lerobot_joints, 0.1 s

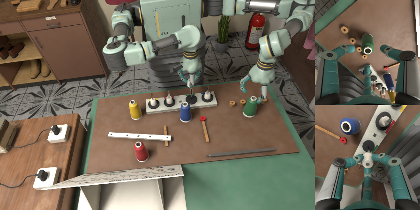R joints 96 7 -87 113 -119 111 71, 359 48 167, 0 0 -100, -100 2 0, 23, tips 0 -19 146, 18 10 146, -16 10 146. L joints 101 58 -99 111 -119 107 18, 456 309 148, 0 -1 -100, 100 -1 0, 69, tips 0 43 147, 37 -21 146, -37 -22 147. Torso joints 330. Base. Camera 1073 -63 878, -64 -5 -76, 6 99 -12
{"right_j1.pos": 96.1, "right_j2.pos": 6.7, "right_j3.pos": -86.7, "right_j4.pos": 112.7, "right_j5.pos": -119.0, "right_j6.pos": 111.3, "right_j7.pos": 71.0, "right_grip.pos": 16, "right_thumb_x.pos": 0.0, "right_thumb_y.pos": -18.8, "right_thumb_z.pos": 146.4, "right_index_x.pos": 17.5, "right_index_y.pos": 9.9, "right_index_z.pos": 146.0, "right_middle_x.pos": -16.5, "right_middle_y.pos": 9.6, "right_middle_z.pos": 146.1, "left_j1.pos": 100.9, "left_j2.pos": 57.7, "left_j3.pos": -98.7, "left_j4.pos": 110.5, "left_j5.pos": -118.5, "left_j6.pos": 106.8, "left_j7.pos": 17.8, "left_grip.pos": 49, "left_thumb_x.pos": 0.0, "left_thumb_y.pos": 42.7, "left_thumb_z.pos": 146.5, "left_index_x.pos": 36.7, "left_index_y.pos": -21.3, "left_index_z.pos": 146.3, "left_middle_x.pos": -36.9, "left_middle_y.pos": -21.7, "left_middle_z.pos": 146.6, "t1.pos": 330.1, "forward.pos": 0.0, "left.pos": 0.0, "turn_left.pos": 0.0}

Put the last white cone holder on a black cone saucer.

{"right_j1.pos": 95.3, "right_j2.pos": 3.0, "right_j3.pos": -86.4, "right_j4.pos": 112.5, "right_j5.pos": -119.7, "right_j6.pos": 111.2, "right_j7.pos": 74.4, "right_grip.pos": 5, "right_thumb_x.pos": 0.0, "right_thumb_y.pos": -10.0, "right_thumb_z.pos": 142.3, "right_index_x.pos": 7.5, "right_index_y.pos": 4.1, "right_index_z.pos": 141.2, "right_middle_x.pos": -5.8, "right_middle_y.pos": 3.7, "right_middle_z.pos": 140.7, "left_j1.pos": 100.9, "left_j2.pos": 57.6, "left_j3.pos": -98.6, "left_j4.pos": 110.5, "left_j5.pos": -118.5, "left_j6.pos": 106.9, "left_j7.pos": 17.9, "left_grip.pos": 49, "left_thumb_x.pos": 0.0, "left_thumb_y.pos": 42.8, "left_thumb_z.pos": 146.5, "left_index_x.pos": 36.7, "left_index_y.pos": -21.4, "left_index_z.pos": 146.2, "left_middle_x.pos": -37.0, "left_middle_y.pos": -21.8, "left_middle_z.pos": 146.5, "t1.pos": 330.1, "forward.pos": 0.0, "left.pos": 0.0, "turn_left.pos": 0.0}
